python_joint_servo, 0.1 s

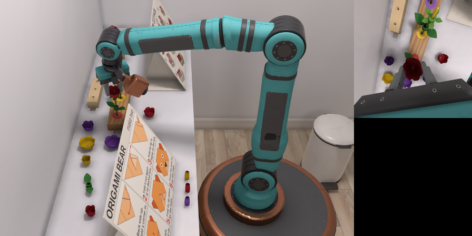R joints 5 -3 106 -8 71 -127, 639 -80 161, 10 -14 -98, -82 -57 0, 41. Base. Camera 296 1019 1048, 7 -74 -67, -100 -10 0
arm.servo_j([0.086, -0.059, 1.845, -0.144, 1.243, -2.221])
arm.gripper.move(0.041)
base.move(0.000, 0.000, 0.000)

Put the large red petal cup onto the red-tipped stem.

arm.gripper.move(0.067)
